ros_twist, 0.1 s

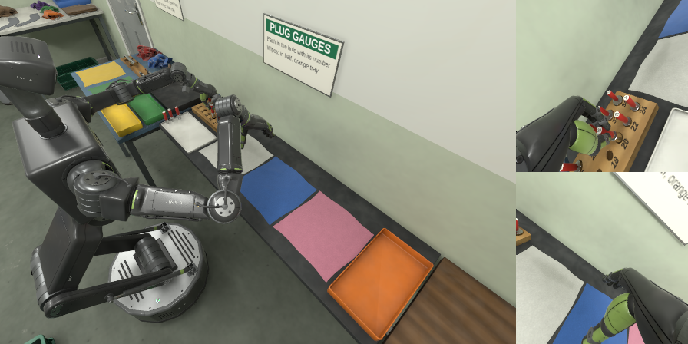R 555 -213 178, 0 0 -100, 100 0 0, 96, tips 15 -12 123, 21 106 124, 4 106 125, -13 107 122, -28 104 102. L 608 190 95, 7 2 -100, -89 46 -5, 4, tips 16 -35 124, 24 -52 124, 6 -58 126, -10 -43 56, -22 -42 51. Base. Camera 123 -766 794, 41 51 -75, 77 -64 -1

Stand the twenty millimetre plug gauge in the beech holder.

right_twist: {linear: {x: 0.000, y: 0.000, z: 0.000}, angular: {x: 0.00, y: 0.00, z: 0.00}}
right_gripper: {position: 0.096}
right_thumb: {thumb_x: 0.000, thumb_y: 0.000, thumb_z: 0.000}
right_index: {index_x: 0.000, index_y: 0.000, index_z: 0.000}
right_middle: {middle_x: 0.000, middle_y: 0.000, middle_z: 0.000}
right_ring: {ring_x: 0.000, ring_y: 0.000, ring_z: 0.000}
right_little: {little_x: 0.000, little_y: 0.000, little_z: 0.000}
left_twist: {linear: {x: 0.001, y: 0.001, z: -0.014}, angular: {x: 0.00, y: 0.00, z: 0.00}}
left_gripper: {position: 0.000}
left_thumb: {thumb_x: 0.000, thumb_y: 0.000, thumb_z: 0.000}
left_index: {index_x: 0.000, index_y: 0.000, index_z: 0.000}
left_middle: {middle_x: 0.000, middle_y: 0.000, middle_z: 0.000}
left_ring: {ring_x: 0.000, ring_y: 0.000, ring_z: 0.000}
left_little: {little_x: 0.000, little_y: 0.000, little_z: 0.000}
cmd_vel: {linear: {x: 0.000, y: 0.000}, angular: {z: 0.00}}
